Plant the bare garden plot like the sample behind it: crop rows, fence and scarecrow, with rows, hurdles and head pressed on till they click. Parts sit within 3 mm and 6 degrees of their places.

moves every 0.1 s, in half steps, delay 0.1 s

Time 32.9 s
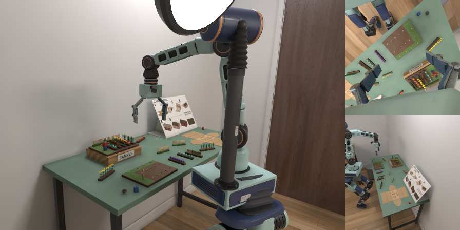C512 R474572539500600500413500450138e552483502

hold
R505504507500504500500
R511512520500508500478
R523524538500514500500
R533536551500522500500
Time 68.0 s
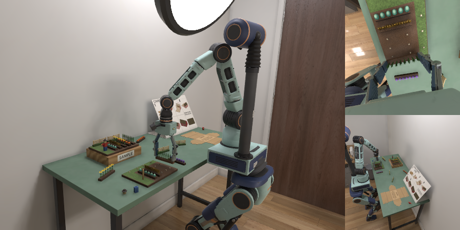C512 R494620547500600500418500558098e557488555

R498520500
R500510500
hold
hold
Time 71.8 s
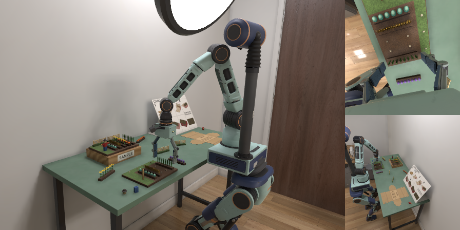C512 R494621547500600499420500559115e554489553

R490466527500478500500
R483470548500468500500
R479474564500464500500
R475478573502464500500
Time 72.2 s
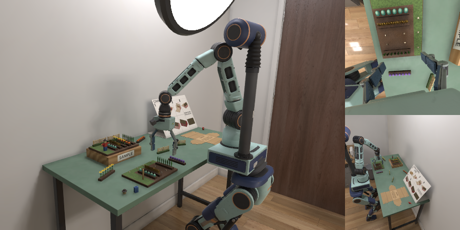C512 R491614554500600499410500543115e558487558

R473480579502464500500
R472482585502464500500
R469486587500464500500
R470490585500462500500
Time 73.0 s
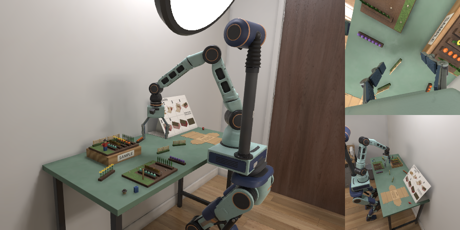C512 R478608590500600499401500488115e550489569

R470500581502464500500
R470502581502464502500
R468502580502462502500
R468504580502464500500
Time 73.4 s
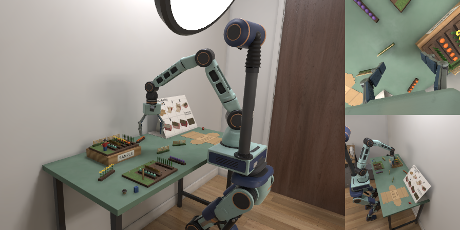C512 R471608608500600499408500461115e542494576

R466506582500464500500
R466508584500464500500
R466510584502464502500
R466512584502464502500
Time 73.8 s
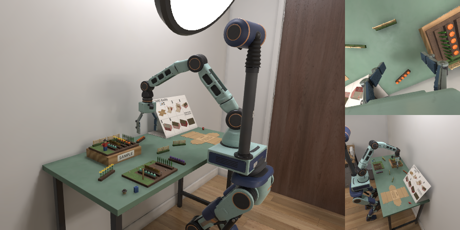C512 R463609626501600499423500436115e534501586

R465514588502462502500
R465516588502462500500
R466518582500464500500
R469520574500466502500
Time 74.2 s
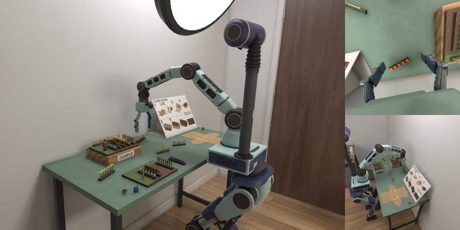C512 R455612645501600499444500417115e526512599

R475520559502468502500
R482518540502472502500
R489520519502480502500
R497522508502490500500
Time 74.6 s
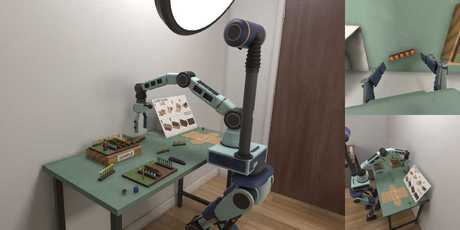C512 R450617656500600499465499406115e522525609

R500514502
R498508500
R500504500
hold
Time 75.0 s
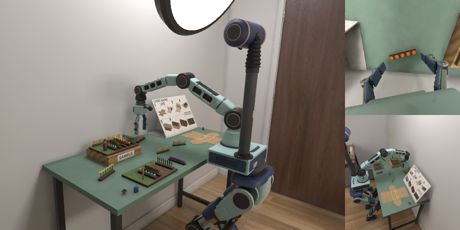C512 R450619657500600500467500405115e521527610

hold
hold
R502516498
R502532498
R502540500
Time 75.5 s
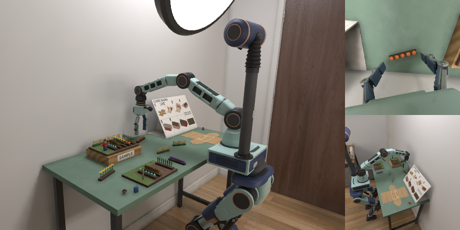C512 R450621657500600500467500406115e521527609

R500538500
R500530500
R500522498
R500514500
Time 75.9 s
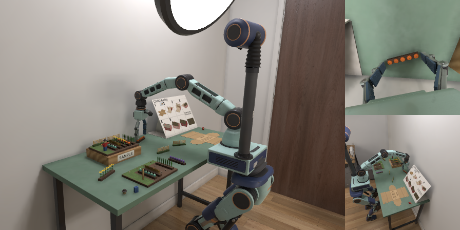C512 R451629657500600500467500406115e520529610

R500508500
hold
hold
R500498500500500502460
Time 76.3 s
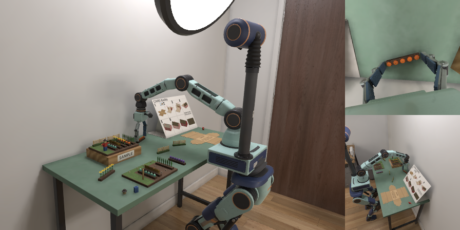C512 R451631657500600500467500406115e519530611

R500500500500500500460
R500500500500500500460
R498500500500500500460
R500500500500500500490
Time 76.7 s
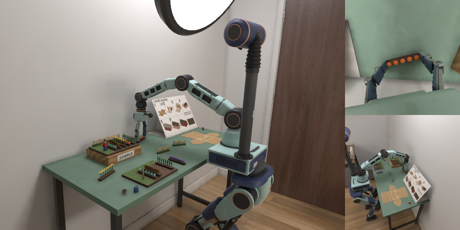C512 R451631657500600500467500406104e519530611

R500502500500500500490
R500502500500500500490
hold
hold
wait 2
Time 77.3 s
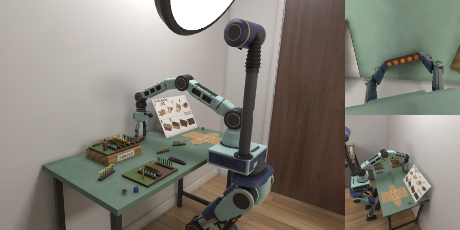C512 R451631657500600500467500406104e519530611

R503484494500494500500
R504466484500486500500
R512450461500478500500
R519450436500474500500
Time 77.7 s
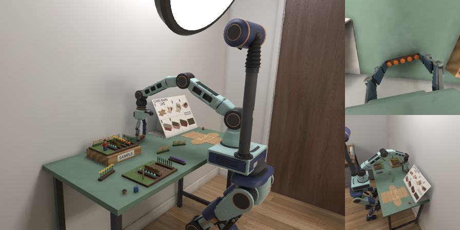C512 R451626654499600500474500403104e521527609

R524448419500472500500
R527452411498472498500
R527456407498472498500
R527460407498472498500
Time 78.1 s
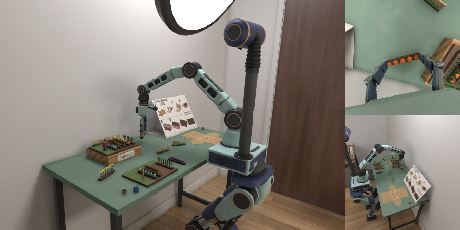C512 R457615636499600500495500400104e528511600

R526462403500472498500
R526466401500474498500
R526470401498474498500
R528474401498472498500
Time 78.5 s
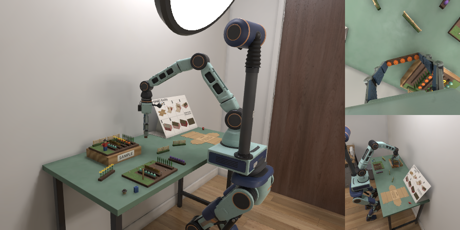C512 R463607614499600501516501401104e538499590

R527480399498472498500
R527482399498474498500
R527486397498474500500
R529490397498472500500
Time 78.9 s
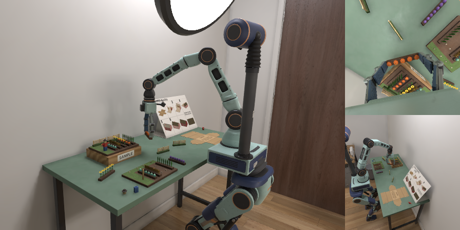C512 R469603592500600500537500407104e546492581

R531494397500470500500
R533498400500470498500
R534504400498472498500
R534508400498472500500
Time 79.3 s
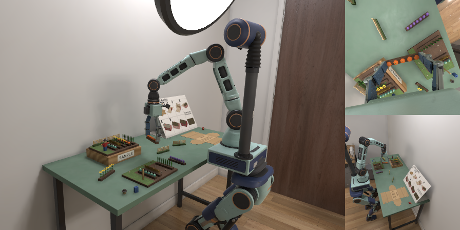C512 R477602570500600501557501418104e553488574

R536516402498470500500
R538524404498470500500
R532540418500474500500
R525554435500480500500
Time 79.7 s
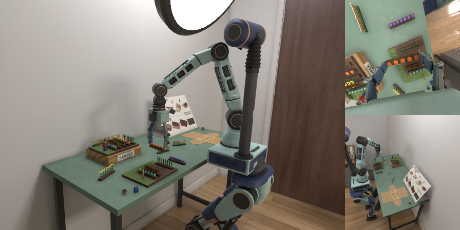C512 R485606549499600500573501432104e556487569

R516564456498486498500e466514483
R510566473498492500500
R504554488
R500538498
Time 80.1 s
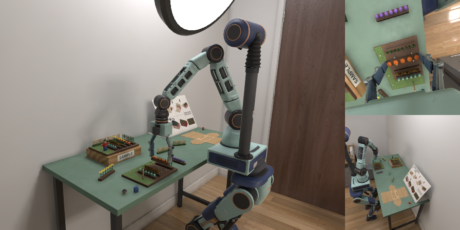C512 R489620540500600500579500439104e549490566

R500520500
R500510500
hold
hold
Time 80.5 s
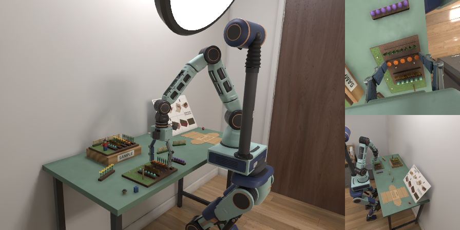C512 R489624540500600500579500439104e546491565

hold
R500500500
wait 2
R502502500
R502506502500498500500
R502510502
R500512500
R500514500
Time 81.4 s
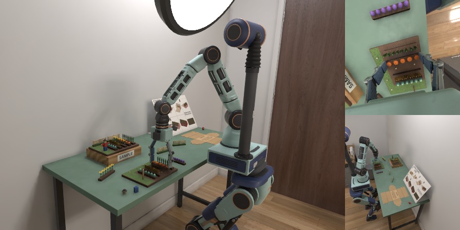C512 R489625540500600500580500440104e545492565

R500514500
R500514500
R500520500
R500524500
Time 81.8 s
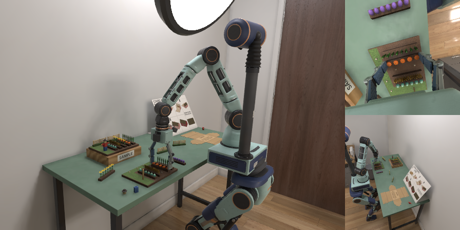C512 R489627540499600500580500440104e544492565

R500528500
hold
hold
hold
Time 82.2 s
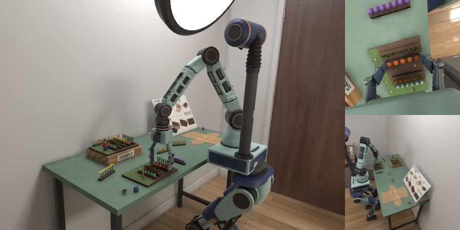C512 R489628540499600499580500440104e543493565

R500514500
R500504500
R500500500
R500498500
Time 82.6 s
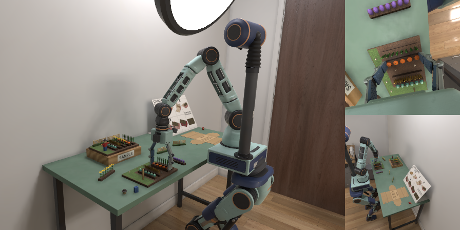C512 R489628540499600499580500440104e544493565

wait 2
R500500500
R500502500500500498511
hold
R500502500
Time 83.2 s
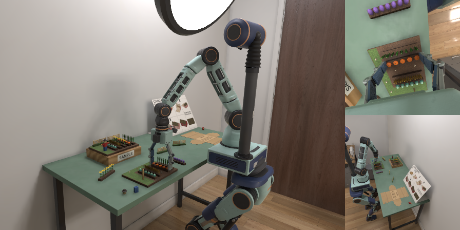C512 R489628540500600499580500440110e543493565

hold
hold
hold
R498484500500504500500
R494468499500510500500
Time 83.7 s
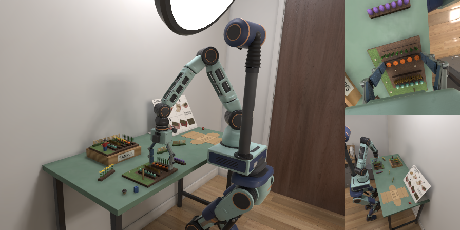C512 R489628540500600500579500439115e543493565

R480464495500520500500
R463466489500530500500
R450468485500534500500
R442472484500536500500
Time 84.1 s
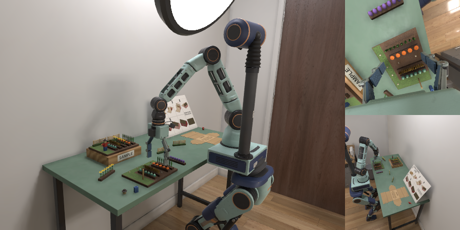C512 R483620538500600500567500426115e545492564

R438476483500536500500
R434480482500536500500
R432484480500536500500
R430488480500536500500
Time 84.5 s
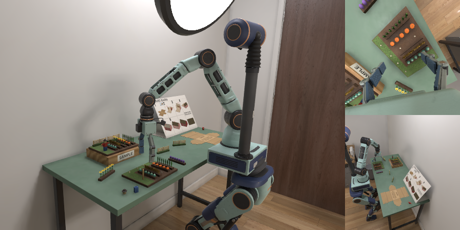C512 R469615534500600500544500410115e539496561

R430492480500534502500
R428496480500534502500
R424498479500536502500
R424500479500536502500
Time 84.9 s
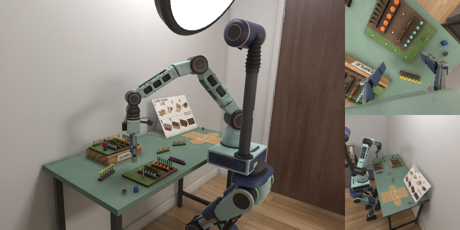C512 R453613530501600500518500402115e529503557

R424500479500536502500
R420502479500536502500
R420506479500534502500
R428508480500534502500
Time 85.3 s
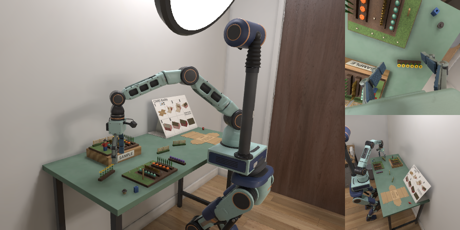C512 R436613525501600500491500400115e518516551

R444510484500536502500
R461514490500534502500
R479518495500522502500
R492520497500510502500
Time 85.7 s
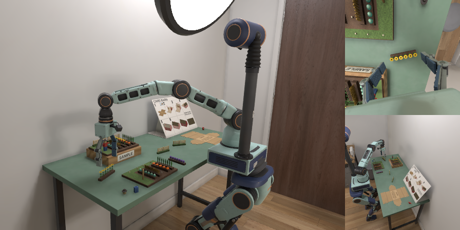C512 R425616522501600500465500406115e509532547

R498514500500504502500
R500510500
hold
hold
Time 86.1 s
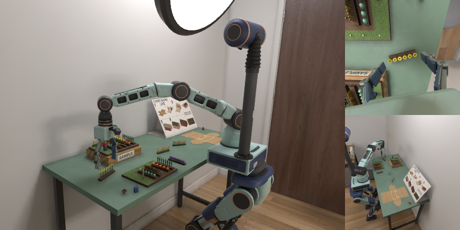C512 R425619522500600500463500407115e508534546

hold
hold
R500516502
R502532502
R502540500
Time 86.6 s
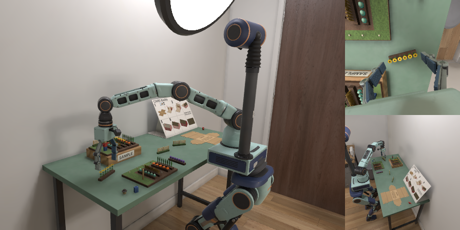C512 R425621522500600500463500407115e508534546

R500538500
R500532500
R500522500
R500512500
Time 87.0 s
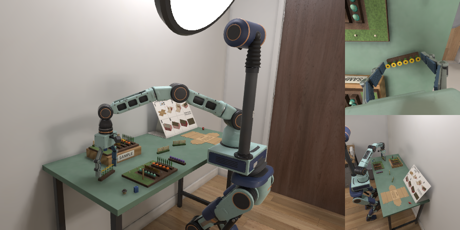C512 R425629522500600500463500407115e507537546

R500506500
hold
R500502500
R500500500500500500460
R500500500500500500460
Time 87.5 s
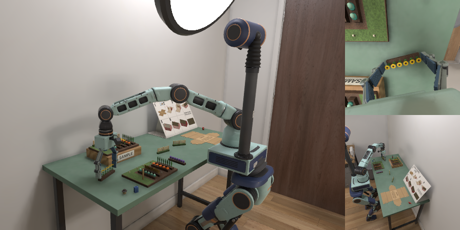C512 R425630522500600500463500407115e507537546

R500500500500500500460
R500500500500500500460
R500500500500500500490
R500500500500500500490
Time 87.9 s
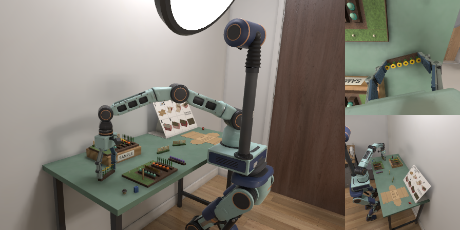C512 R425630522500600500463500407099e507537546

R500500500500500500490
hold
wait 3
R504482501500490500500
R510464501500480500500
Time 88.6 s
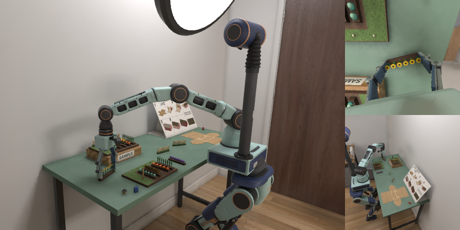C512 R425630522500600500463500407098e507537546

R523454505500472500500
R537458507500468500500
R549460509500466500500
R561462513500466498500
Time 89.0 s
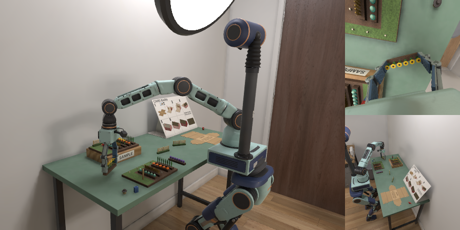C512 R430622523499600500482500402098e512527548

R568464516500464498500
R570468516500464498500
R575472515500466498500
R578476517500466498500
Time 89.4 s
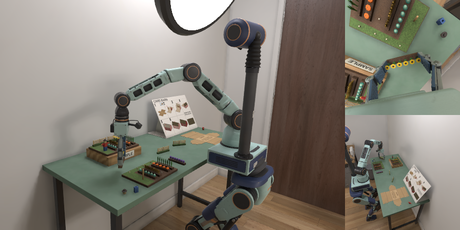C512 R445614526499600500510500400098e522511553

R581480516500464498500
R578484517502466498500
R573490514502466498500
R569496512500466498500
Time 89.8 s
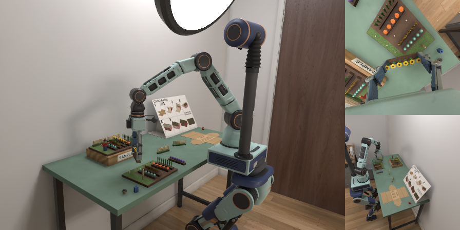C512 R462609530499600500536500407098e535498559

R563504509501466496500
R557510508500464498500
R549518507500464498500
R544526506500466498500
